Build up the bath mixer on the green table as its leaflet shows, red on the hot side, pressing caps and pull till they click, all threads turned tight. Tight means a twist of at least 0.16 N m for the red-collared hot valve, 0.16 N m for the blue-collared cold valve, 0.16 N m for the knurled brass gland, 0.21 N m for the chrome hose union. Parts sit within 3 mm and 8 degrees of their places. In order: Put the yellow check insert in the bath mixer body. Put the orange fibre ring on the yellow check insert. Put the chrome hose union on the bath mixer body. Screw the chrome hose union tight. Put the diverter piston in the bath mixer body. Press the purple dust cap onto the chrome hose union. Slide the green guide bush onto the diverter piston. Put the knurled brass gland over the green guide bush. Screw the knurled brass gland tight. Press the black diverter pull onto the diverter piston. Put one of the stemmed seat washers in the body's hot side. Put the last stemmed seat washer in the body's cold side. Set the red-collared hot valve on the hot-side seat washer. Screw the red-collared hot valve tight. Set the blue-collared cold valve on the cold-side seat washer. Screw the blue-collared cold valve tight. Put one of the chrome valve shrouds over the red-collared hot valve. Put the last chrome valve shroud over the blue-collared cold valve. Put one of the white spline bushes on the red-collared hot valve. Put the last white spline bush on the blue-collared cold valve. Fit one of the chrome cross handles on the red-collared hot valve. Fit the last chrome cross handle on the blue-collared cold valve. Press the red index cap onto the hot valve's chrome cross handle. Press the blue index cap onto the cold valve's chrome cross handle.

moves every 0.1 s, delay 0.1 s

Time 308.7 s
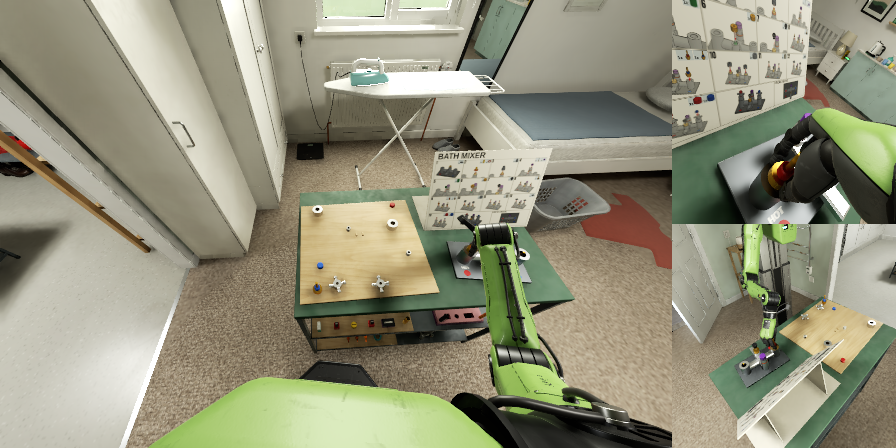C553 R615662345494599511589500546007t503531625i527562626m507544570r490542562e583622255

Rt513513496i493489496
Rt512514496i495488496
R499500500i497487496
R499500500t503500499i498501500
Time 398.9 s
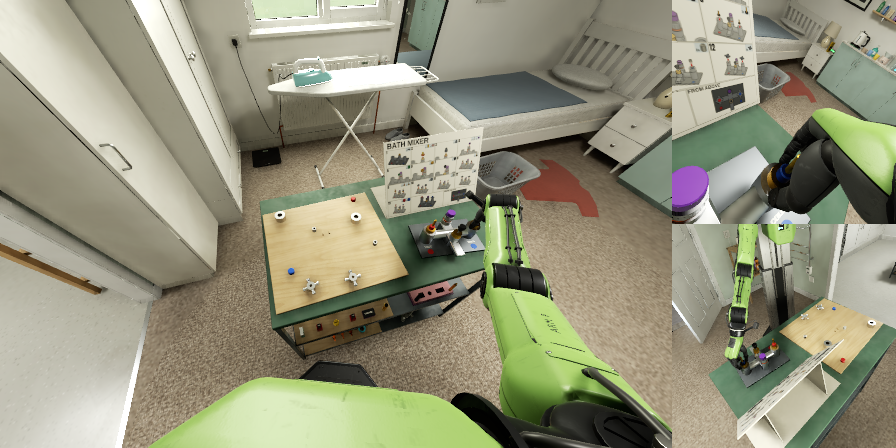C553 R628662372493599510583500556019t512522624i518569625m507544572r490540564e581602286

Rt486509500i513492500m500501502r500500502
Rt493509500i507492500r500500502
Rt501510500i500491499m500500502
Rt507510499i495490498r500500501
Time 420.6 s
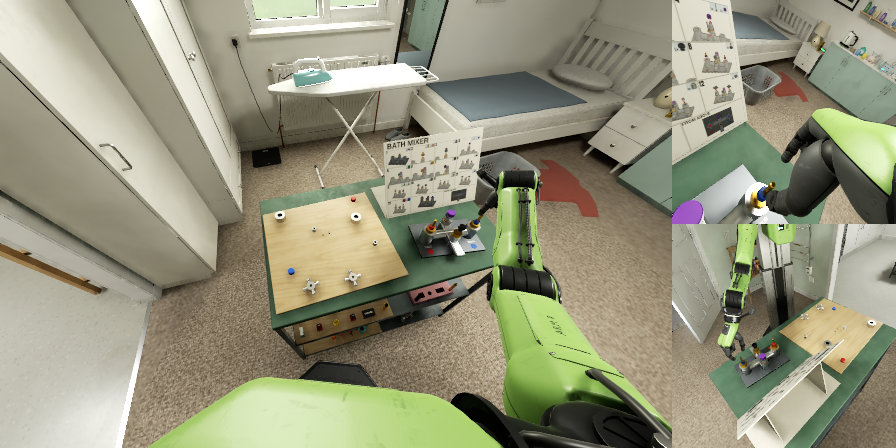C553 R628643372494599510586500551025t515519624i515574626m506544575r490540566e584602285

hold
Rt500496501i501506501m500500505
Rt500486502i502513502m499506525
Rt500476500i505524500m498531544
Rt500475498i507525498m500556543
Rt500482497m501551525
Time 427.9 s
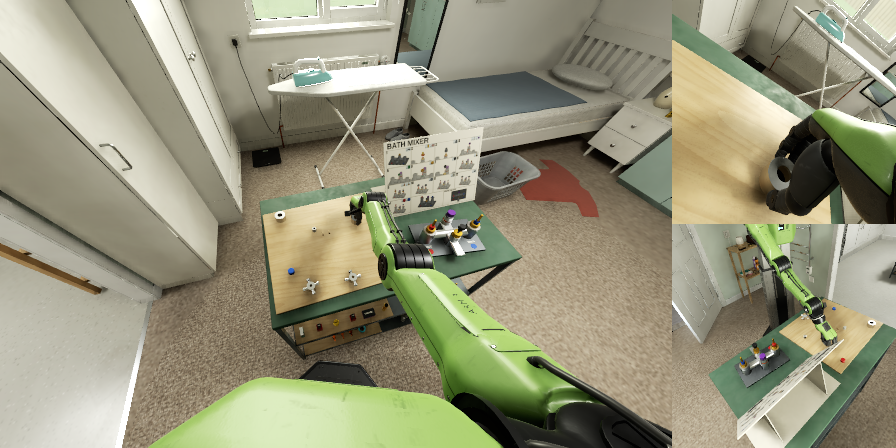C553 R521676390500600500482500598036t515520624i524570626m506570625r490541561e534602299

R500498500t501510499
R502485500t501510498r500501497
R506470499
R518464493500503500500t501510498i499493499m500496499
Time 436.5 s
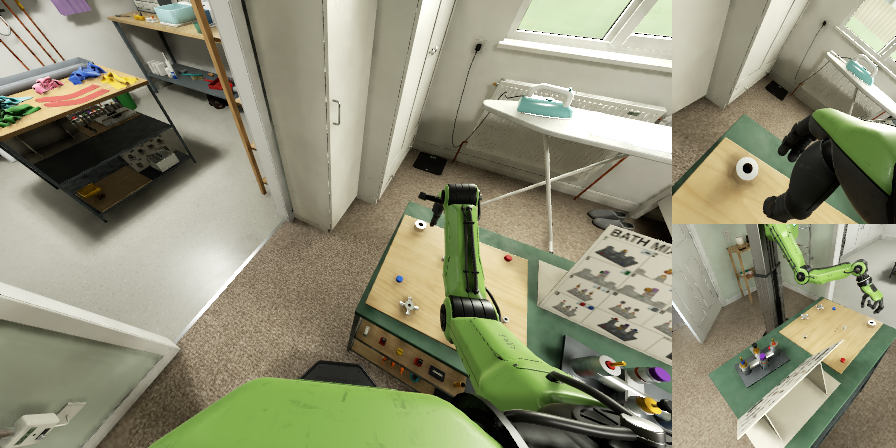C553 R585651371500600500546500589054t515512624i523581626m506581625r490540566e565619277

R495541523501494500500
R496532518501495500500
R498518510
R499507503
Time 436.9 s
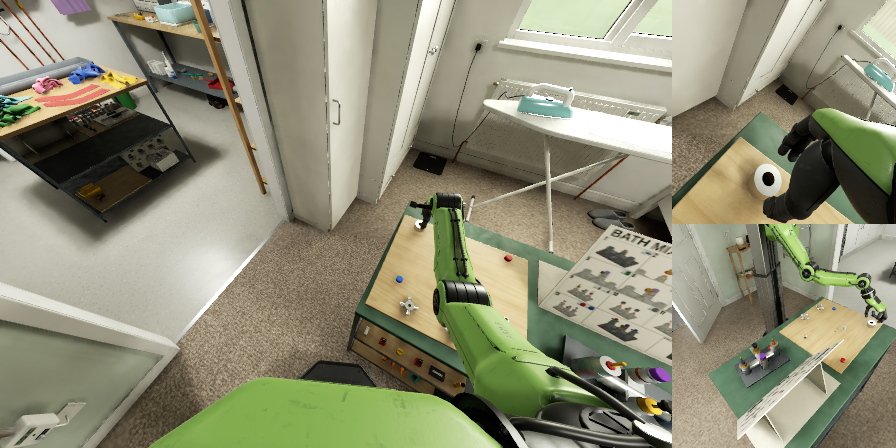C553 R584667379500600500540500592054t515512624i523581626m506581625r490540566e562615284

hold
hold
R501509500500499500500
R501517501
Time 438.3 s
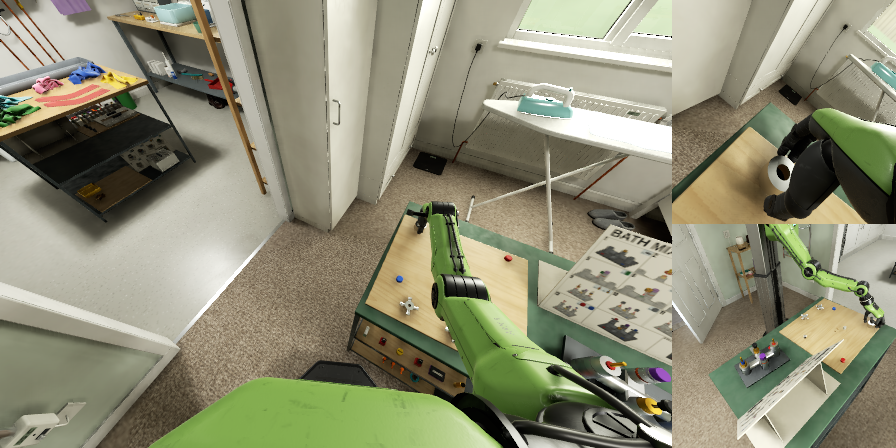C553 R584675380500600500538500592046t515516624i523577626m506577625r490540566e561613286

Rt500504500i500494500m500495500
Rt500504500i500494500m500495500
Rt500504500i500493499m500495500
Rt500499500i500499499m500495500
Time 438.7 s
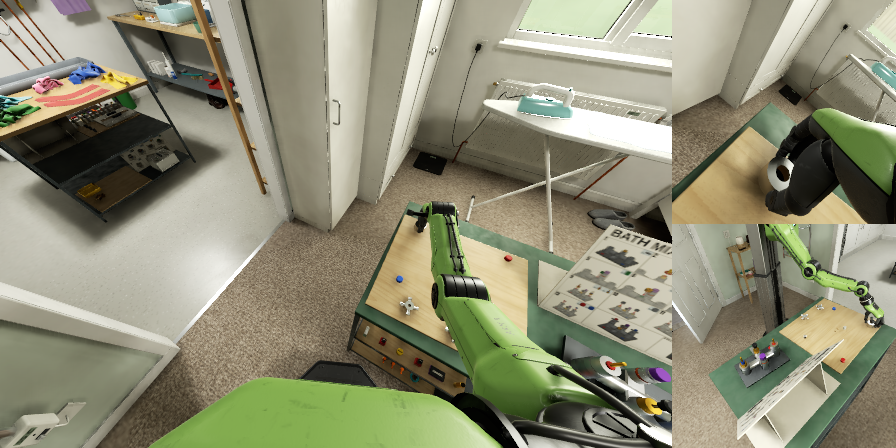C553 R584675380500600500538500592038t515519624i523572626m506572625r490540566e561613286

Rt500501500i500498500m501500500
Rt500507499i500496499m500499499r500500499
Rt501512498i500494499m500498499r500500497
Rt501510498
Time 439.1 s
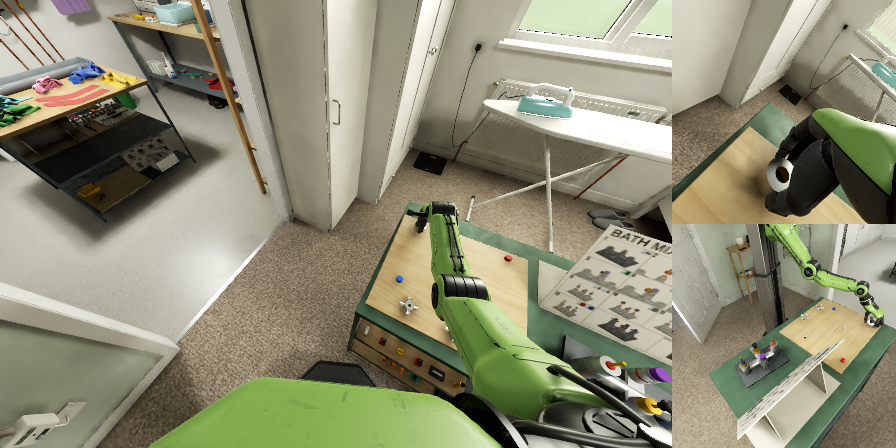C553 R584675380500600500538500592036t515519625i524570626m506570625r490540566e561613286

Rt501510498m500497499r500500497
Ri499494499m500496499r500500497
hold
Rr500500497
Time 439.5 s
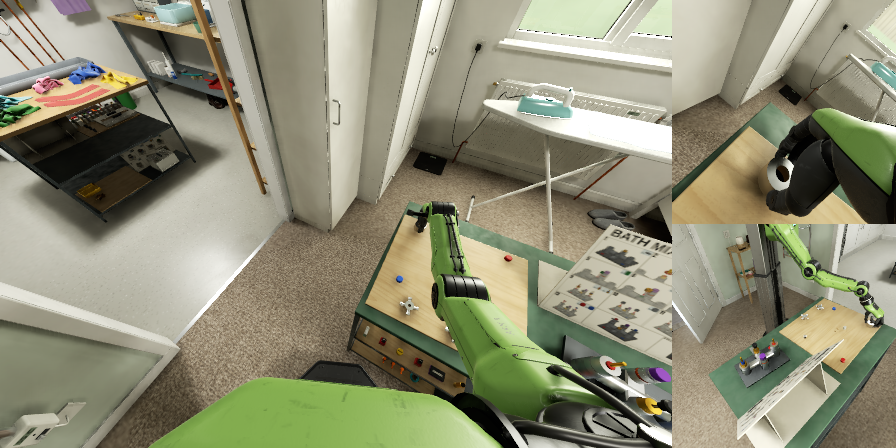C553 R584675380500600500538500592035t515520624i524570626m506570625r490541562e561613286

Rr500500497
R500493500t502510499i499493499
R501481500500501500500t502511499r500501497
R505468498500503500500
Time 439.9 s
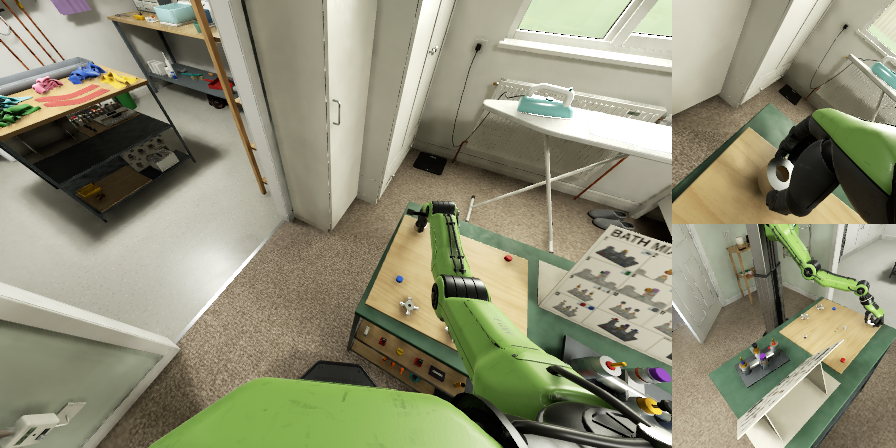C553 R584674380500600500538500592035t515520624i524570626m506569625r490541558e561613286

R511460494500505500500
R517459489500508500500t501512497i499492498m500495498r500501499
R522462486500510500500
R524467487500510500500t501512498r499501499
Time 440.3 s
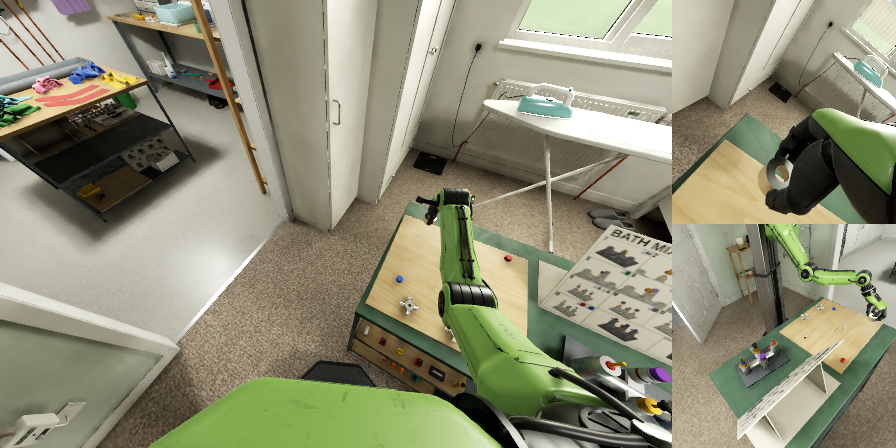C553 R589658377500600500546500589035t516520624i524570626m506569625r490542556e564615283

R521473489500509500500m500496499
R514482492499506500500
R507491496499503500500
hold
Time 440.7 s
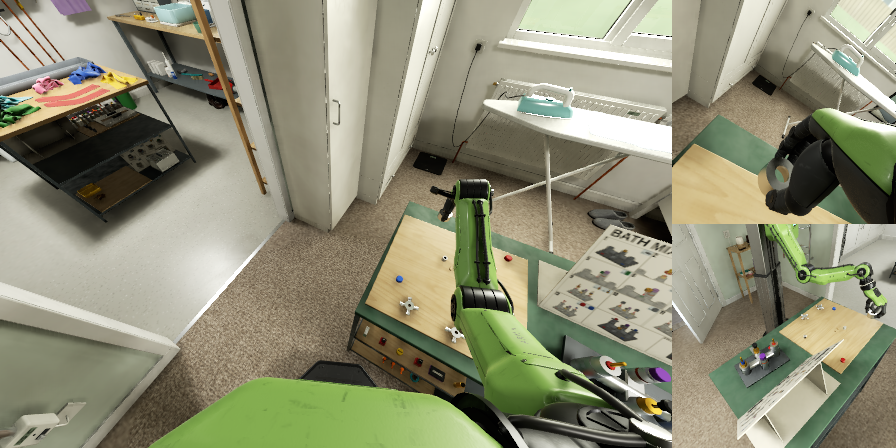C553 R596648372500600500556500583035t515519624i524570626m507569625r489543555e570614280

hold
hold
B500500498
B500500490
B500500478
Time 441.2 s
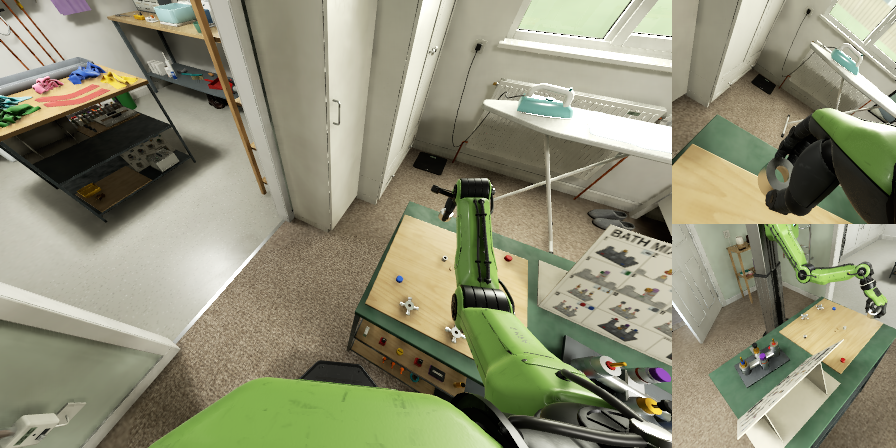C553 R597648372500600500556500583035t515520624i524570626m507569625r489543555e570614280

R500500499 B500500465
R501500498 B500500454
B500500444
B500500435
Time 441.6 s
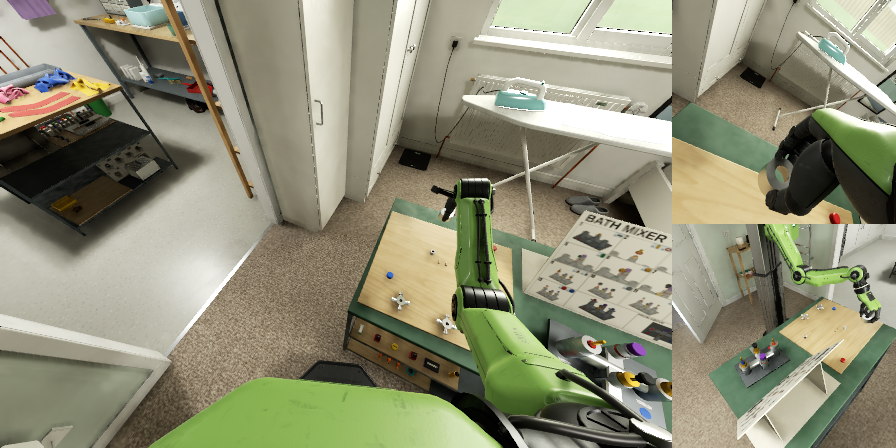C553 R597648372500600500556500583035t515520624i524570626m507569625r489543555e570614280

R500500500 B500500428
B500500423
R501499499 B500500419
B500500417
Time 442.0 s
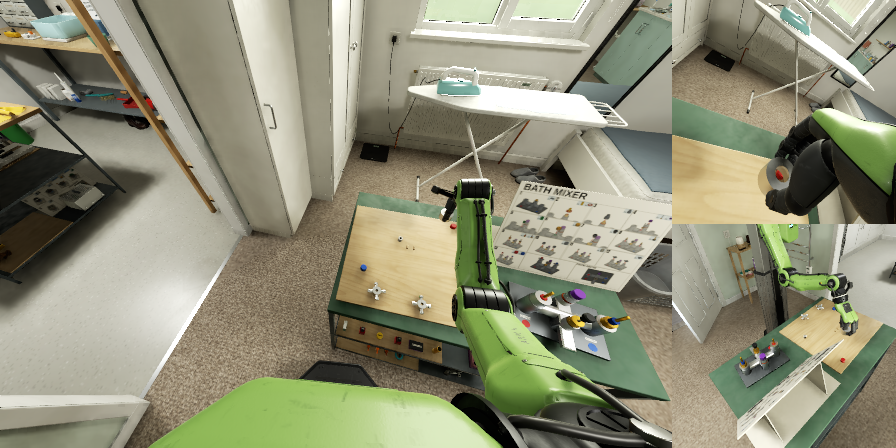C553 R597649372500600500556500583035t515520624i524570626m507569625r489543555e570614280

Rt502513498 B500500417
B500500419
B500500423
B500500428
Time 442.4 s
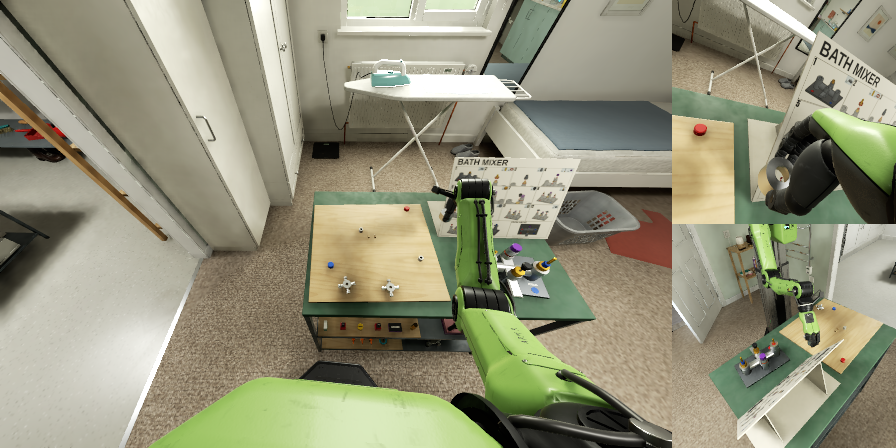C553 R597648372500600500556500583035t516520625i524570626m507569625r489543555e570614280

B500500436
B500500444
R499499500 B500500454
B500500465
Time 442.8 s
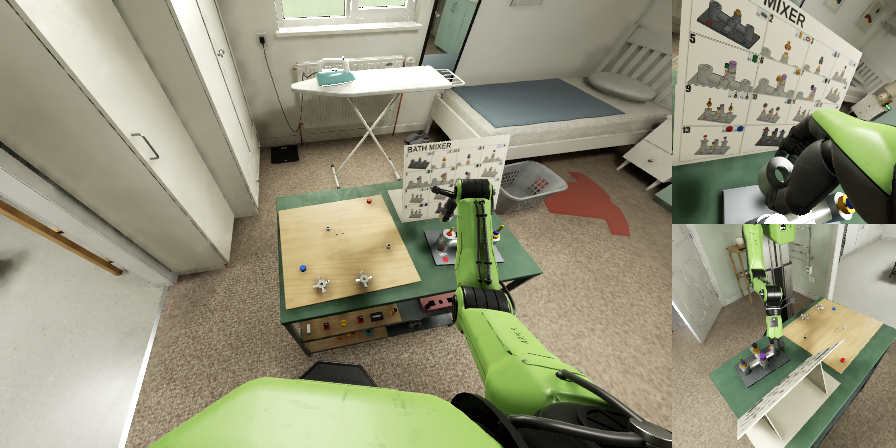C553 R597648372500600500556500583035t516520625i524570626m507569625r489543555e570614280

R499500501 B500500477
R499500501 B500500489
R498500501
hold
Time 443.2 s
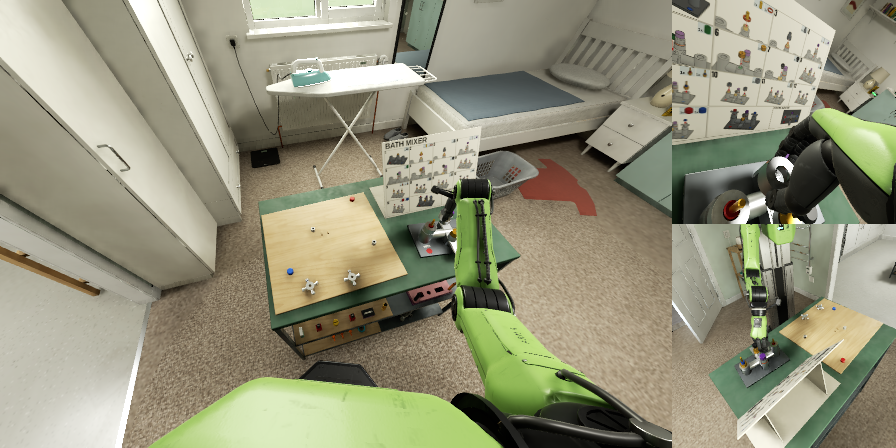C553 R597649372500600500556500583035t516520625i524570626m507569625r489543555e570614280

R500499500
hold
hold
hold
R514496500500504500500
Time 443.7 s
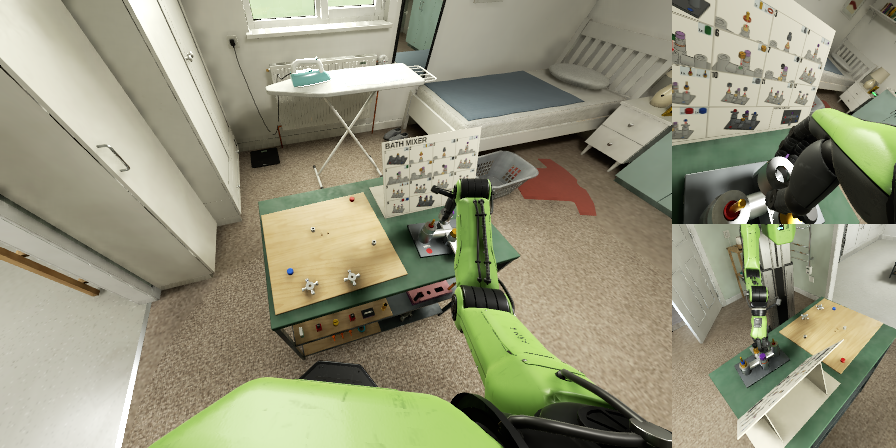C553 R596648372500600500556500583035t516520625i524570626m507569625r489543555e570614280

R529492500500508500500
R541488500500511500500
R544488500500512500500
R546488500500512500500
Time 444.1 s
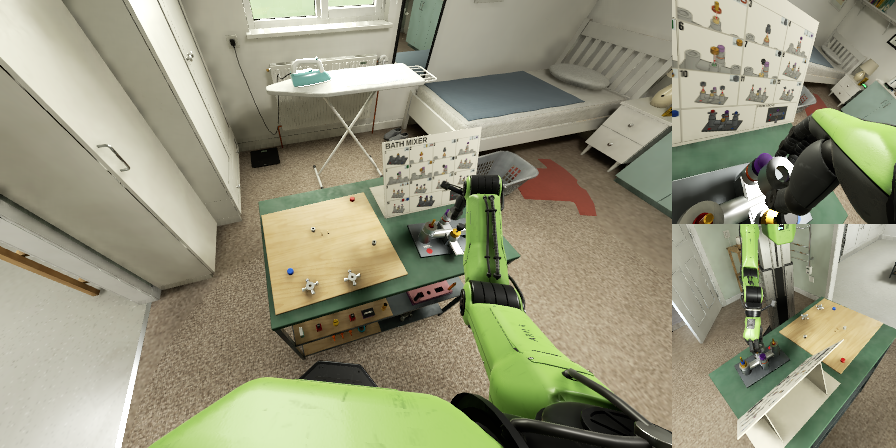C553 R606646372500600500563500577035t516520625i524570626m507569625r489543555e575610282

R545489499500511500500
R536495499500508499500
R525502498500504499500
R513504498500502499500
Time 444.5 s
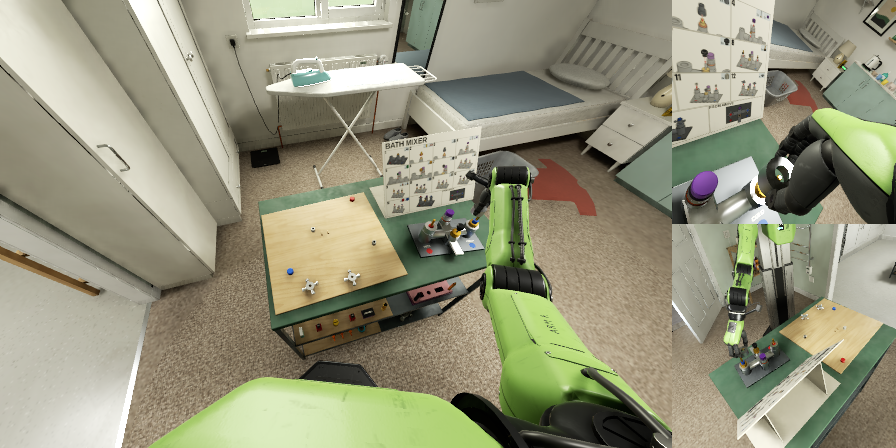C553 R624642372499600500574501567035t516520625i524570626m507569625r489543555e582602286

hold
hold
hold
R500510501500499500500
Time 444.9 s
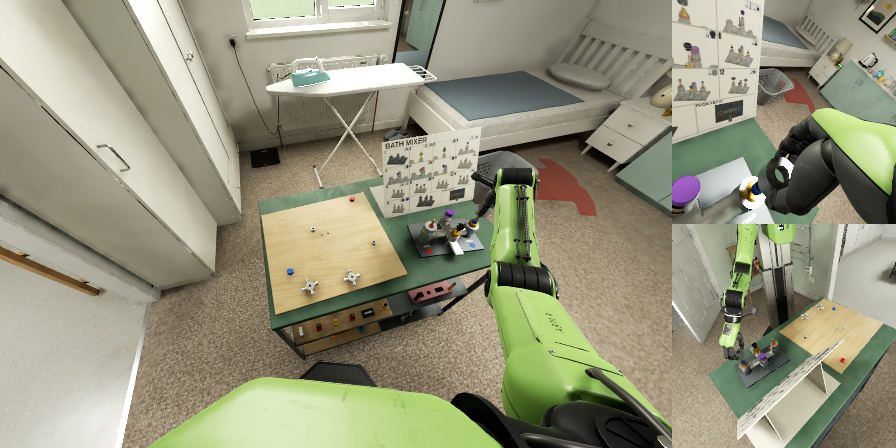C553 R627643372500600500575500566035t516520625i524570626m507569625r489543555e583601286

R501521502
R500528501500498500500
R500527500500497500500
R499521500
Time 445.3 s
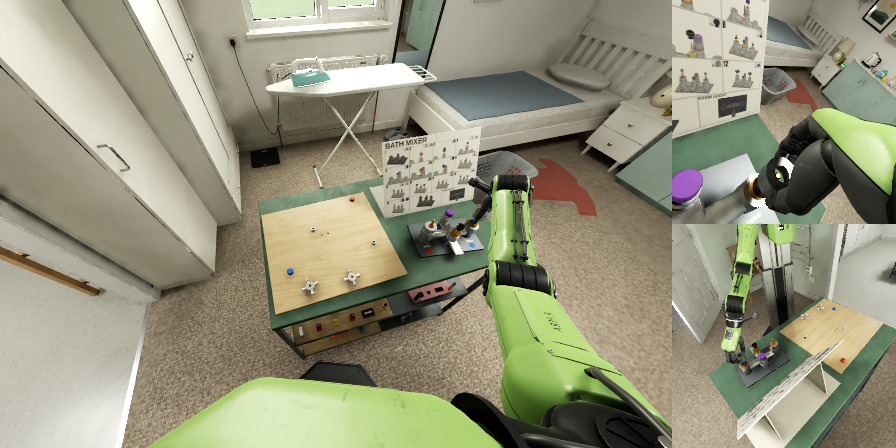C553 R627650372500600500574500567035t516520625i524570626m507569625r489543555e582601287

R500513500501499500500
R500509500501499500500
R500509499
R499508500500499500500
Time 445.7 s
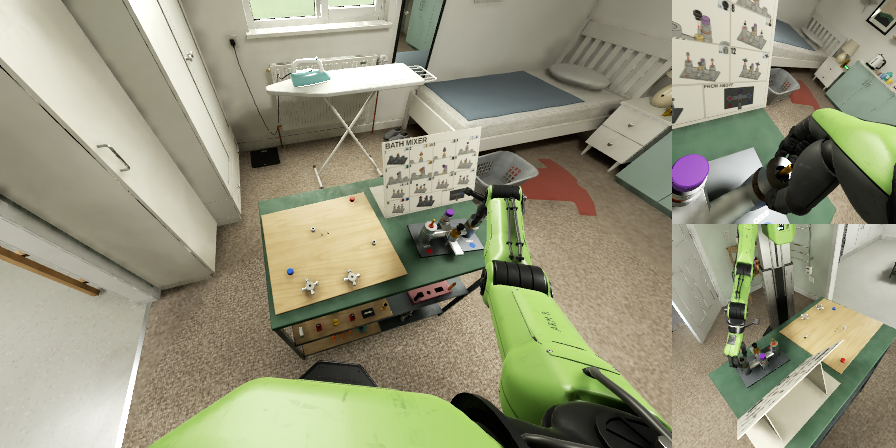C553 R627657372500600500573500569035t516520625i524570626m507569625r489543555e581601287

R499507500
R499505500
hold
hold
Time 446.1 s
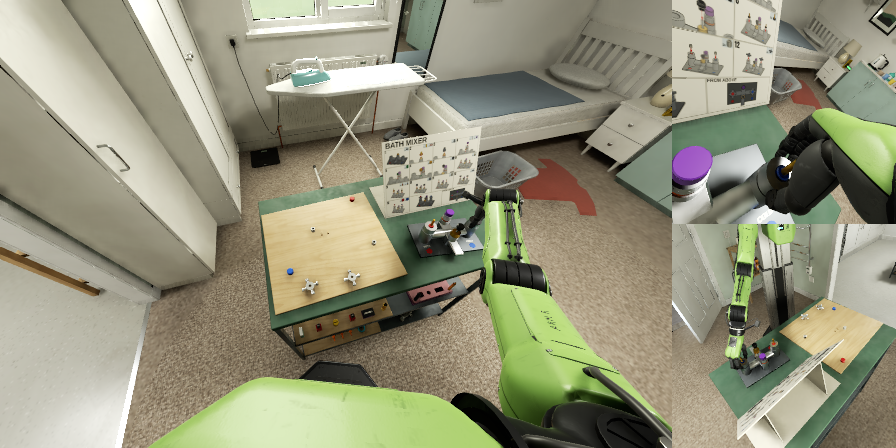C553 R627660372500600500572500569035t516520625i524570626m507569625r489543555e581601288

Rt501509498i498494499m500497499
Rt500503500i499498500m500499500
Rt500499500i500501500m500501500
Rt500498500i501502500m500502500
Rt500497500i501503500m500503500
Rt500496500i500504500m500504500
R500500500t500494500i500508500m500509500r500498505
Rt500496500m500507500r501499505
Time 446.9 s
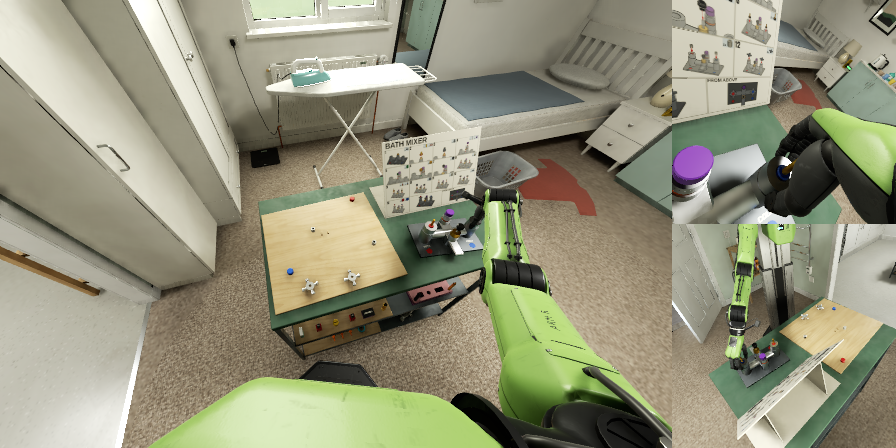C553 R627660372500600500572500569044t516516625i525575626m507574625r489543556e581601288

Rt500498500i499504500r501499505
Rr500499506
R500498500r500499505
R500490500r500499504
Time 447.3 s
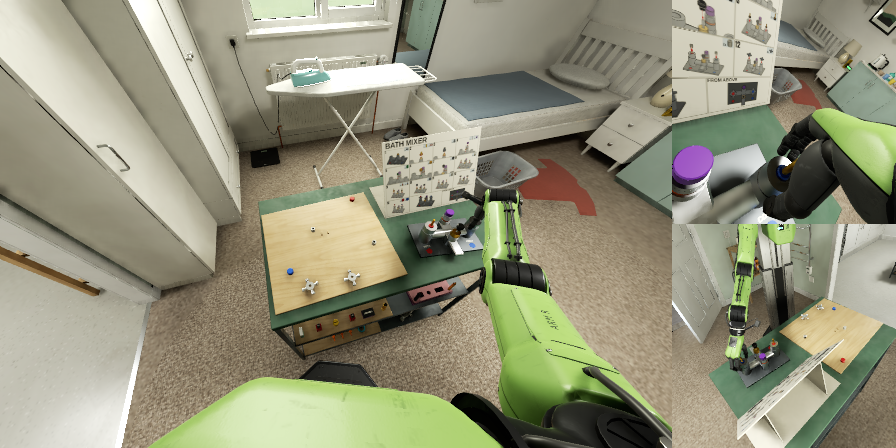C553 R627660372500600500572500569052t515513625i524580626m507580625r490541562e581601288

R500481500500502500500
R500471500500503500500r500500501
R500466500500503500500
R500468500500502500500
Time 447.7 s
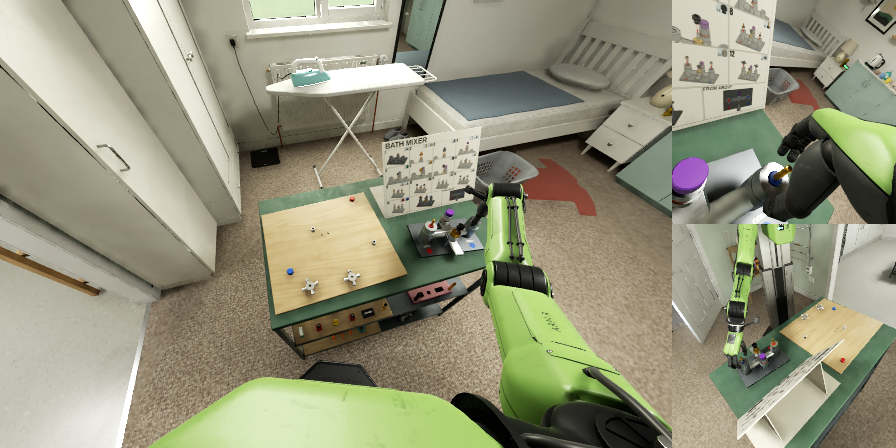C553 R627652372500600500574500567052t515513625i524580626m507580625r490540566e582601286

R500475500500502500500
R500486500
hold
hold
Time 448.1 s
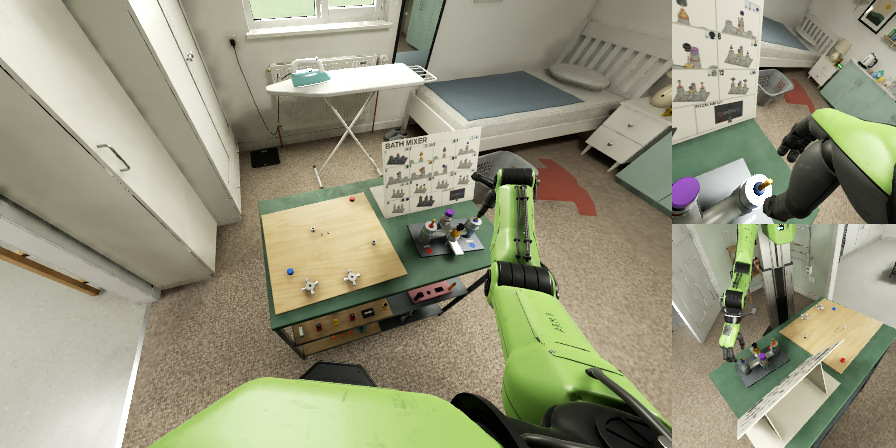C553 R627643372500600500575500566052t515513625i524580626m507580625r490540566e583600286

hold
R489491499500499500500t500508500i500491500m500492500
R476484497500497500500t500512500i500488500m500488500
R461489495500494500500t500508500i500496499m500493500
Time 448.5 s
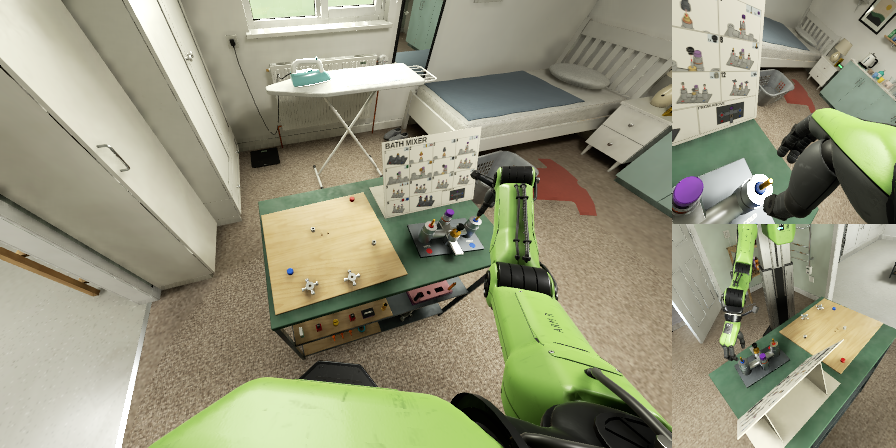C553 R624641372500600500575500566045t515516625i524576626m507576625r490540566e582601286

R451501493500490500500t500510498i500495498m499496498r500500499
R445509493500488500500t499502500i500497500m500498500r501500500
R445511494499486500500t500506499i500495500m500496500r500500499
R445510495499485501500t501514496i499492498m500492498r500500498
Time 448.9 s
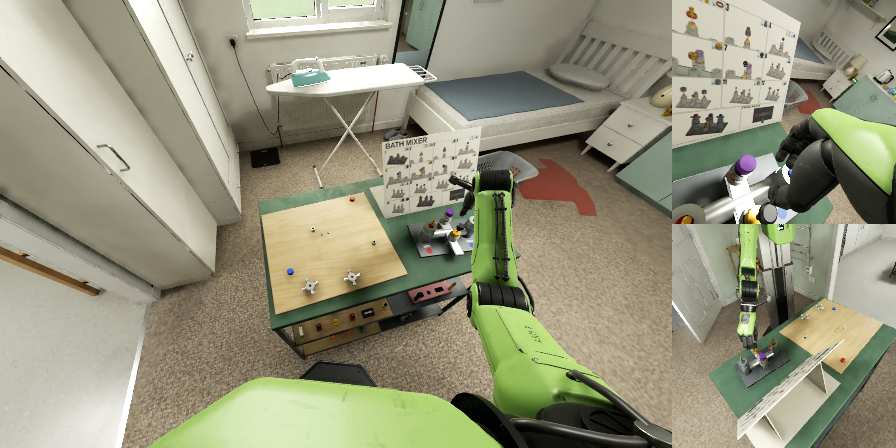C553 R605641369500600501565499576029t515525624i524569625m506569625r490540566e577611280

R444510494500484501500t500504500i500498500m500499500r499500500
R444511494500484500500t499496501i500502501m500502501r500500501
R444511494500483500500
R444510494500482500500t500494501
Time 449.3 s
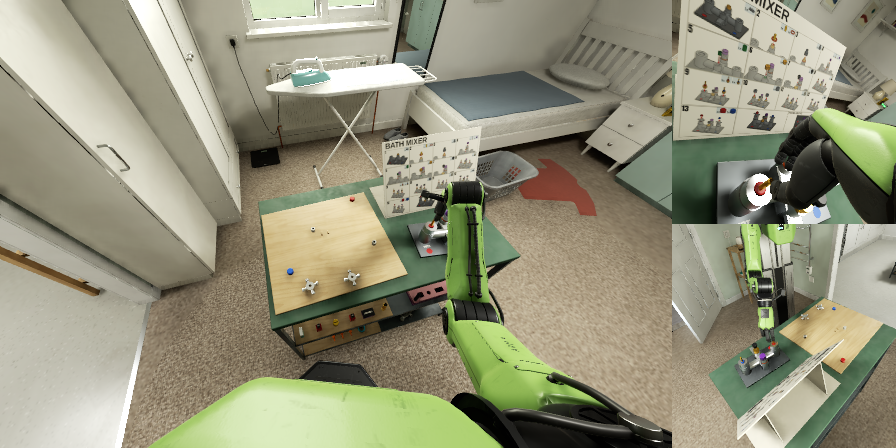C553 R583645367500600500546500589023t515529624i523567625m506567625r490540565e566619276

R444510494500482500500
R444511494499482501500
R444511494499482501500
R444512493500481500500
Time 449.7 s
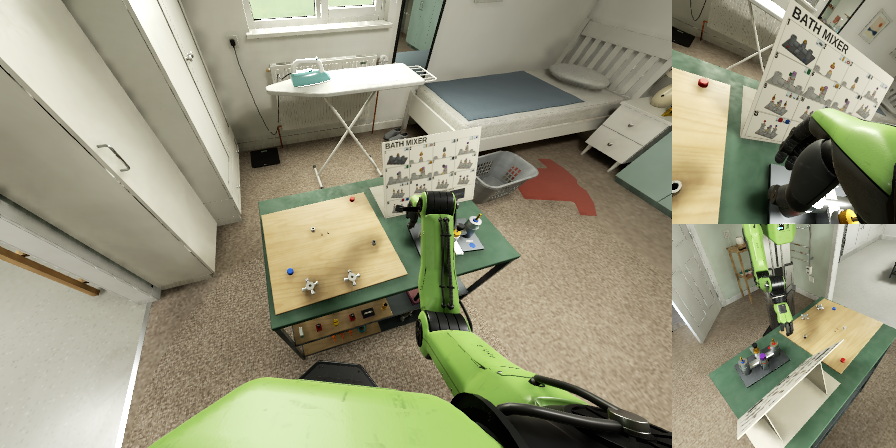C553 R558650364500600500518500598027t515525624i523568626m506568625r490540566e550626271

R445514493500482500500
R452523494500484501500
R462533495500488500500
R478538497
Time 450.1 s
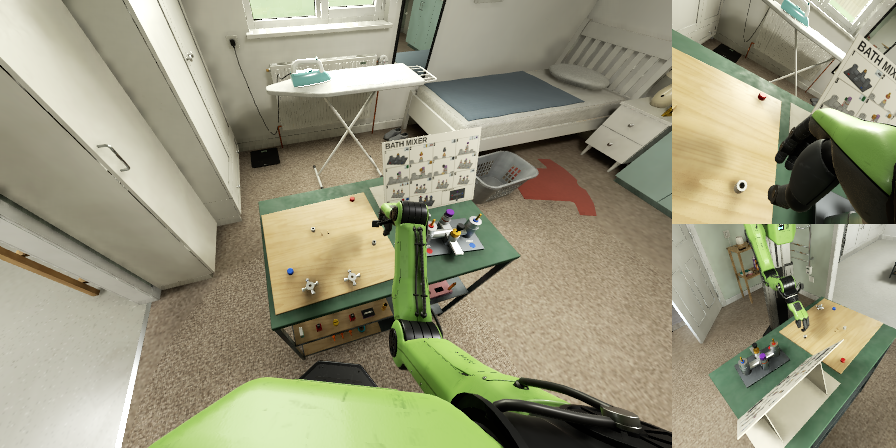C553 R540657362500600500497500600027t515525624i523568626m506568625r490540566e539628268

R491535499
R498522500
hold
hold
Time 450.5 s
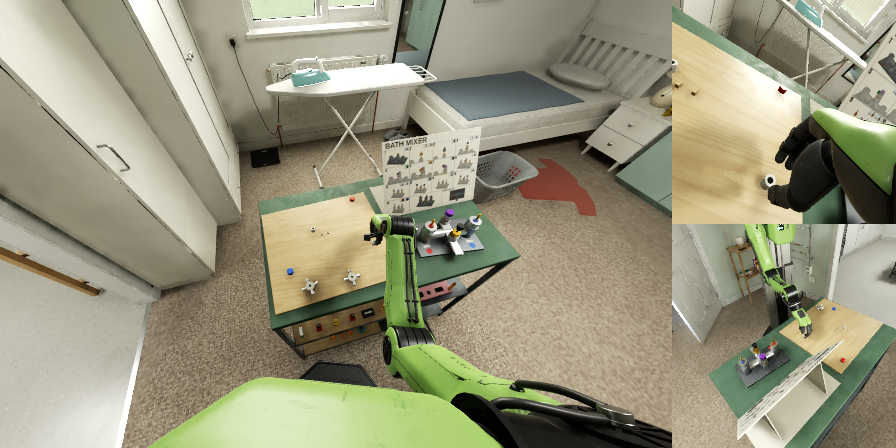C553 R536669362500600500494500600028t515525624i523568626m506568625r490540566e536629265

R499500500500500500500
hold
R500501500
R500508500
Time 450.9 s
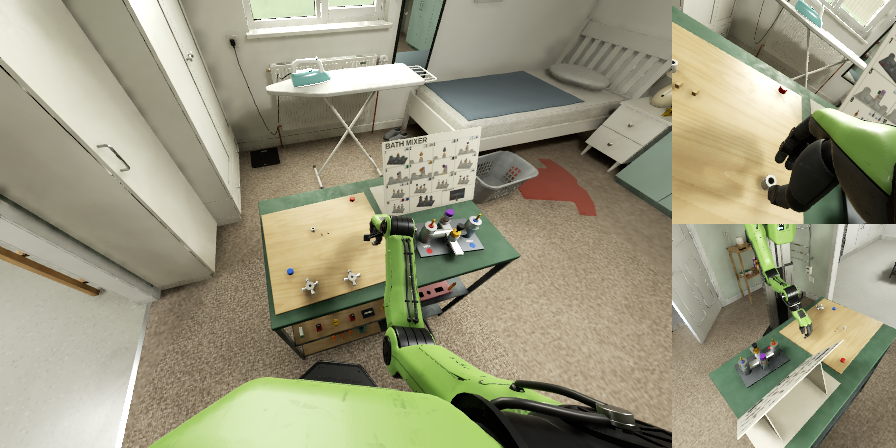C553 R536669362500600500494500600028t515525624i523568626m506568625r490540566e536629265

R500516500500501500500
R501520500
R501517500
R500510500
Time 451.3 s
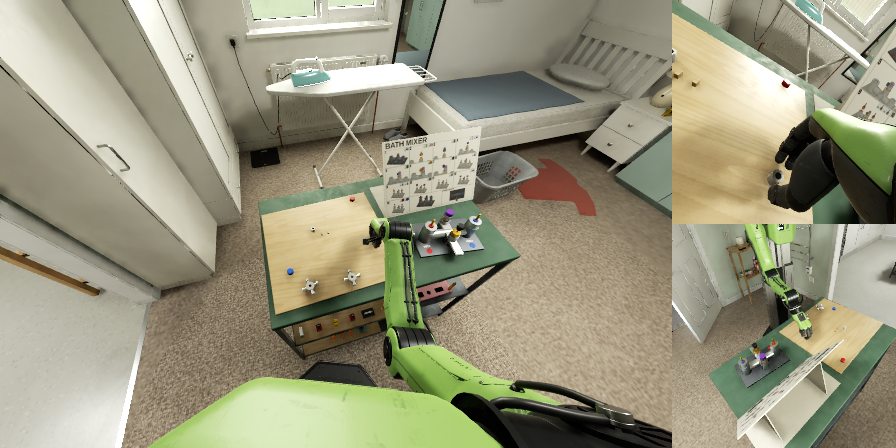C553 R536675362500600500495500600028t515525624i523568626m506568625r490540566e536629265

hold
hold
R500500499
Rt500505500i500495500m500495500
R500500500i500494500
